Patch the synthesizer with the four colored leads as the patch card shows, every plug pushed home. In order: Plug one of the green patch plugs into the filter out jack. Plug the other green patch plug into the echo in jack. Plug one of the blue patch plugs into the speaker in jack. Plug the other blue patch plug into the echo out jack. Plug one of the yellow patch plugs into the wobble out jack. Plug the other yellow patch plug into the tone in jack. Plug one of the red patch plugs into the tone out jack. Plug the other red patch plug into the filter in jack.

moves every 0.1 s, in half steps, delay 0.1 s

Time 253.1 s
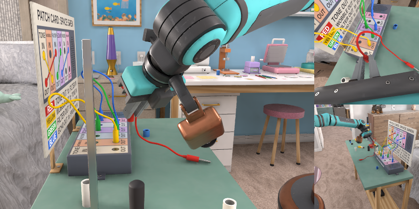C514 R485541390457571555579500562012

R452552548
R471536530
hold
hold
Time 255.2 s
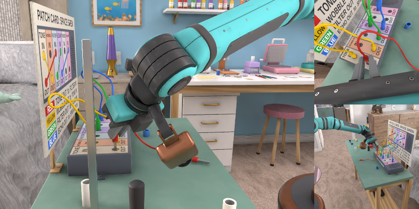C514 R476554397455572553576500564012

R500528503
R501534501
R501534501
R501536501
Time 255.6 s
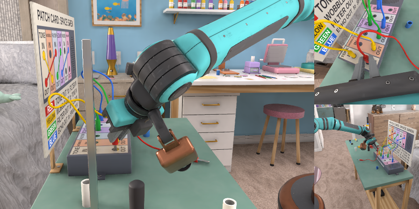C514 R476557397454571554576500565012

R500532503
R500526503
hold
hold
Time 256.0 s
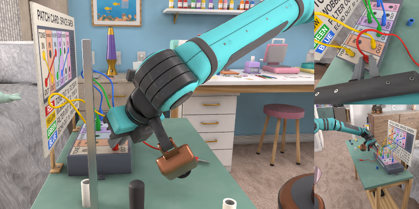C514 R476559397454570554576500565012

R500508503
R500498503
R502496504
hold
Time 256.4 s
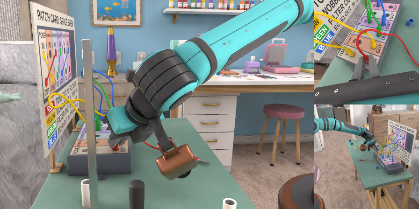C514 R476559397454570554577500564012

hold
R502496504499500499515
hold
hold
hold
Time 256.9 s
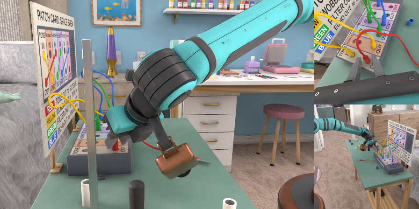C514 R476559397455571554577500564027

R504492498
R512480490499500499500
R525462477497498497500
R542438465491498495500
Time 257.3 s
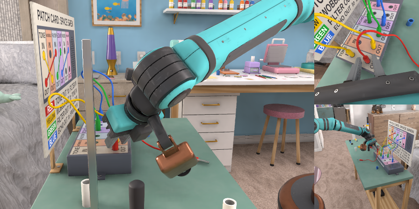C514 R476559397455571554577500564027

R557418455488498492500
R577402454480496484500
R594396459470494474500
R606404479457492461500
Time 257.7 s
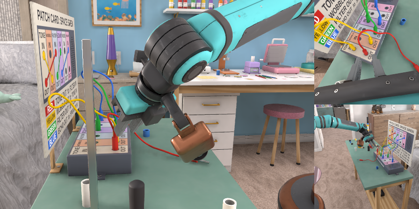C514 R484548390458576549576500565027

R613418500446490452500
R618442524438486441500
R617466542433482434500
R608498558435478430500
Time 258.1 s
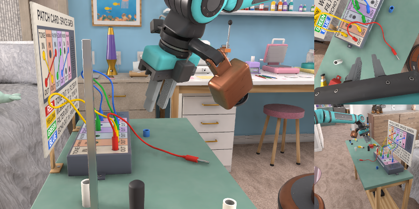C514 R501535389476593526572499569027

R597528570436474428500
R580562573437472424500
R564586575437472421500
R543602565443476424500
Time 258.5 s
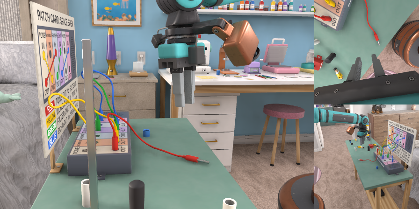C514 R517538398513599492562499578027

R524610556450482431500
R514604541465488447500
R508588527476492464500
R506558514488496480500
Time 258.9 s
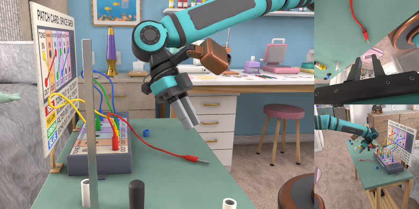C514 R522555407550581469552500585027

R504530507
hold
hold
hold
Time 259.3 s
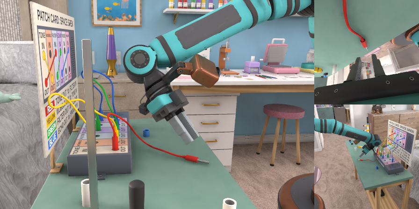C514 R522562409557575466551500586027

hold
R500510503497498494500
R500524503494496489500
R497544503493494487500
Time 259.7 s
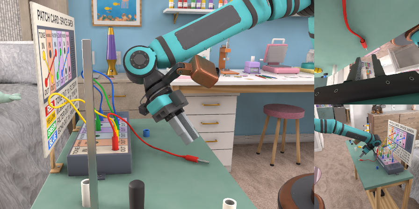C514 R522562409557575466551500586027

R499556501
R501552501497496494500
R501542501
R503524503
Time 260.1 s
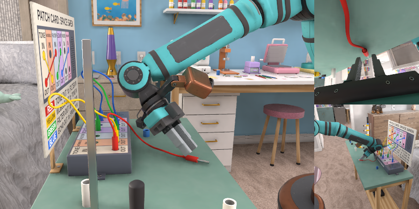C514 R522570409562570466548500588027

hold
hold
hold
hold
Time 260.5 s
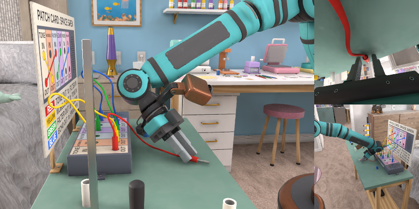C514 R522574409563570466548500588027

R501498501500500500473
hold
hold
hold
R500484500500500503500
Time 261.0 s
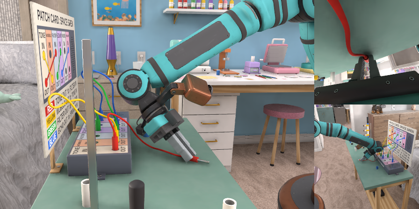C514 R522574409563570466548500588013

R500460500502500507500
R493430502507500515500
R483400503515500528500
R469382506522498540500
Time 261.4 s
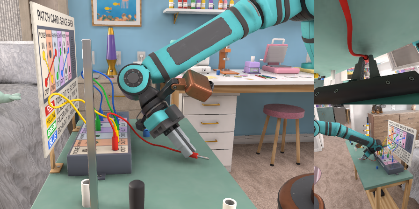C514 R521570409561572467548500588013

R452372507528496554500
R438374510533494564500
R424380510536494570500
R410388514536494573500
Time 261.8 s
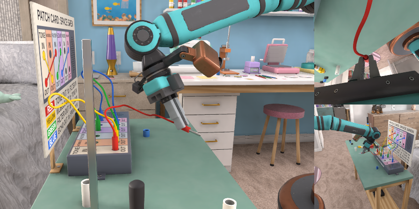C514 R515551410541589479546500589013

R394392515534494571500
R380398519533492570500
R370402520530490567500
R363408522529490566500
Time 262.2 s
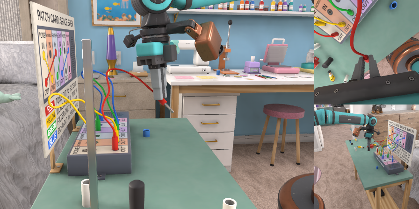C514 R499534412505600498543500590013

R358414525526490563500
R361426525524488562500
R369444525524488562500
R392470518523488557500
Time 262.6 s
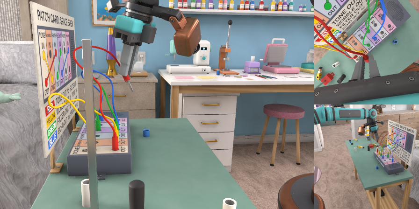C514 R478521415472595511538500592013

R421498513518490550500
R452530510515490542500
R475562506512492534500
R489588503509494525500
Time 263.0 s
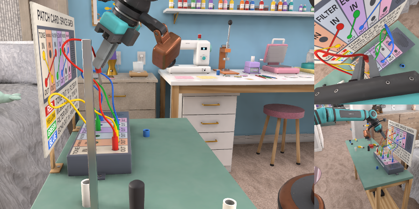C514 R463519418445582519533500594013

R494608503506496520500
R499612501505496513500
R500608503
R503594503502498504500
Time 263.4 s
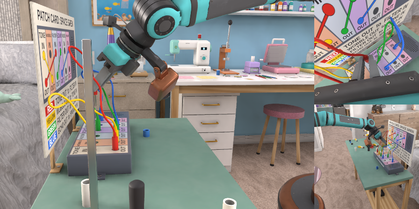C514 R461534418435573521530500595013

R503576503
R504554501
R504530501
hold
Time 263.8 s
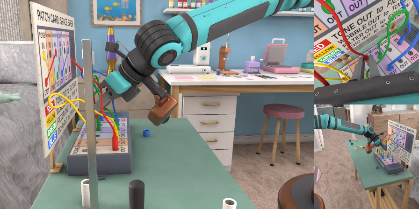C514 R461547418433572521529500596013

hold
hold
R501496501
hold
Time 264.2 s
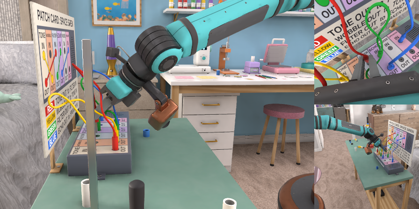C514 R461550418433572521529500596013

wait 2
R501502501
R500510503
R500514503
R500514503
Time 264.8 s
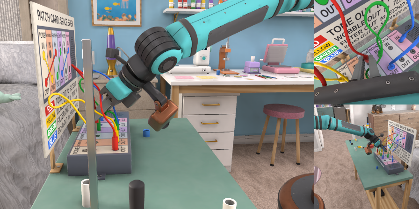C514 R461550418433572521529500596013

R501514501
R501516501
hold
R501510501
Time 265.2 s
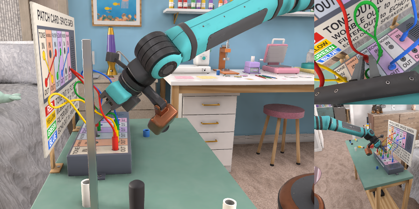C514 R461553418433572521529500596013

hold
R501498501499500501500
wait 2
R501506501
R501516501
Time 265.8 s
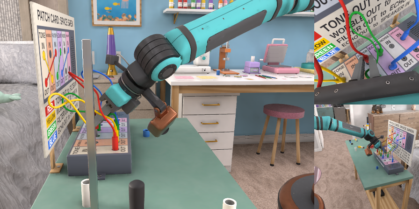C514 R461554418434572521529500596013

R501528501
R501534501
R501538501
R501538501
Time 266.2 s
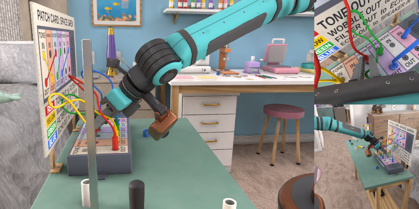C514 R461556418433571521530500596013

R501538501
R500536503
hold
R500528503
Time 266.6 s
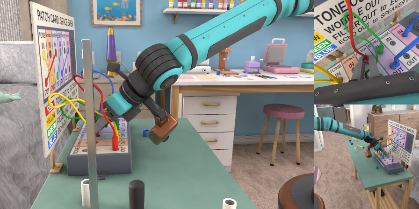C514 R461559418433571522530499595013

hold
hold
hold
R500510503
R500498503
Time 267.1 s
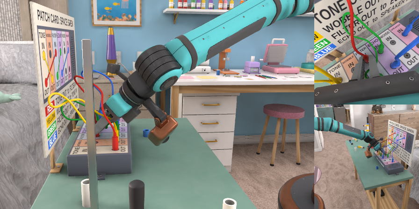C514 R461559418433571522531499595013

R500494503
hold
hold
hold
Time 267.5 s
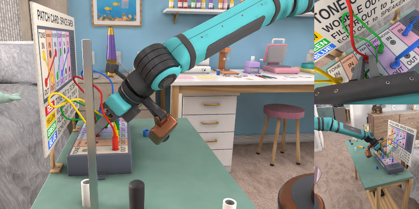C514 R461559418434572522530499595013

R500494503497498503514
hold
hold
hold
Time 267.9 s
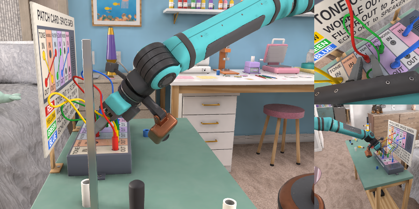C514 R461558418434572522530499595026

R503498503
R514482500
R530460495
R548428490497498497500
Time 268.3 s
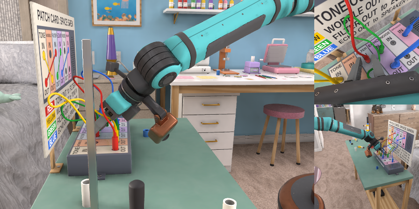C514 R461558418434572521530500595026

R560402486497498494500
R567384481496500490500
R569376480495500485500
R566370480494500480500
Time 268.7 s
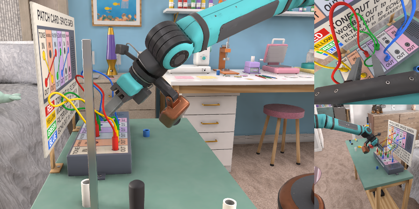C514 R469546416436574520529500596027

R565368481492500479500
R562368481492500476500
R558372483492500476500
R549386486494500478500
